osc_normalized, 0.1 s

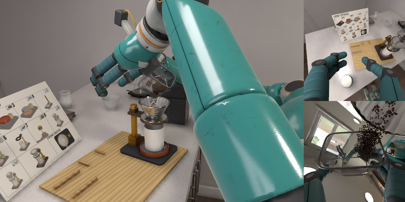R 486 -92 326, -38 92 -8, -73 -36 -58, 80, tips 0 -51 145, 12 47 146, -12 46 147. L 422 283 424, 70 -25 -67, -35 -94 -2, 35, tips 0 27 145, 12 -26 147, -12 -26 146. Base. Camera 133 716 579, 40 -85 -35, -91 -42 -1

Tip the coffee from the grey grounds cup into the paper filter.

[0.018, -0.011, -0.002, 0.035, 0.043, -0.001, -0.04, 0.000, 0.000, 0.000, 0.000, 0.000, 0.000, 0.000, 0.000, 0.000, 0.000, 0.000, 0.000, 0.000, 0.000, 0.000, 0.44, 0.000, 0.000, 0.000, 0.000, 0.000, 0.000, 0.000, 0.000, 0.000, 0.000, 0.000, 0.000]
